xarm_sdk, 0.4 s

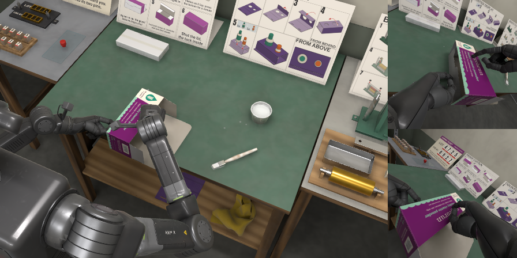R 480 -61 885, 10 17 -98, 89 42 16, 0, tips 32 78 95, 29 110 121, 5 40 64, -10 38 59, -22 37 54. L 412 47 834, -8 -82 -56, -96 -9 27, 0, tips 33 -78 94, 28 -109 122, 5 -40 64, -10 -38 59, -22 -37 54. Base. Camera -193 -522 1976, 54 24 -81, 41 -91 1
right.set_servo_cartesian([480.5, -60.8, 885.2, 170.5, -6.1, 116.1])
right.set_gripper_position(0)
right.move_thumb(32.3, 78.0, 94.6)
right.move_index(28.6, 109.7, 121.3)
right.move_middle(5.4, 40.4, 64.2)
right.move_ring(-9.9, 37.5, 58.7)
right.move_little(-22.3, 37.1, 54.2)
left.set_servo_cartesian([411.6, 46.9, 833.9, 154.4, -51.3, -64.1])
left.set_gripper_position(0)
left.move_thumb(32.8, -78.4, 94.2)
left.move_index(28.3, -109.4, 121.7)
left.move_middle(5.2, -40.2, 64.0)
left.move_ring(-9.7, -37.7, 58.9)
left.move_little(-22.0, -37.3, 54.5)
base.move(0.0, 0.0, 0.0)

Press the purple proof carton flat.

right.set_servo_cartesian([479.7, -62.0, 880.8, 171.6, -5.9, 116.0])
right.move_thumb(32.7, 78.1, 95.3)
right.move_index(26.6, 104.1, 123.3)
right.move_middle(5.4, 40.4, 64.1)
right.move_ring(-9.8, 37.9, 59.1)
right.move_little(-22.2, 37.1, 54.0)
left.set_servo_cartesian([430.2, 30.6, 828.4, 155.4, -44.0, -68.0])
left.move_thumb(33.4, -79.1, 94.0)
left.move_index(29.3, -110.3, 120.7)
left.move_middle(5.0, -40.5, 64.7)
left.move_ring(-9.7, -38.2, 58.5)
left.move_little(-21.7, -37.3, 54.0)
base.move(-0.1, 0.1, 0.0)
